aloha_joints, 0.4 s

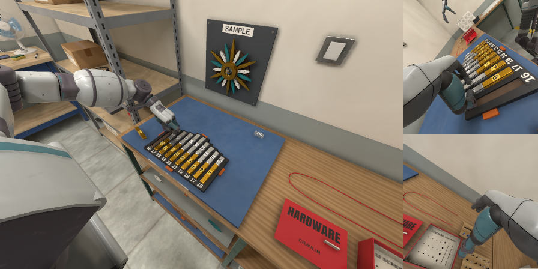R joints 14 90 20 130 -106 72 -138, 557 -414 319, 0 0 -100, 100 0 0, 119, tips 21 -14 152, 30 130 154, 6 130 155. L joints 98 88 -102 91 145 -62 -110, 534 543 59, 16 -19 -97, -8 97 -21, 8, tips 24 -39 133, 27 -78 136, 9 -55 83. Torso joints 498. Base. Head 39 44. Camera 169 51 619, 56 45 -70, 63 -78 0
[1.715, 1.529, -1.783, 1.583, 2.525, -1.080, -1.919, 0.06, 0.024, -0.039, 0.133, 0.027, -0.078, 0.136, 0.009, -0.055, 0.083, 0.239, 1.563, 0.342, 2.267, -1.857, 1.253, -2.404, 1.00, 0.021, -0.014, 0.152, 0.030, 0.130, 0.154, 0.006, 0.130, 0.155, 0.498, 0.000, 0.000, 0.000, 0.678, 0.774]

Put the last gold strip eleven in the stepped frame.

[1.701, 1.655, -1.761, 1.668, 2.501, -0.912, -1.711, 0.07, 0.024, -0.038, 0.133, 0.027, -0.078, 0.136, 0.009, -0.055, 0.092, 0.238, 1.565, 0.341, 2.266, -1.857, 1.251, -2.404, 1.00, 0.021, -0.014, 0.152, 0.030, 0.130, 0.154, 0.006, 0.130, 0.155, 0.498, 0.000, 0.000, 0.000, 0.677, 0.774]
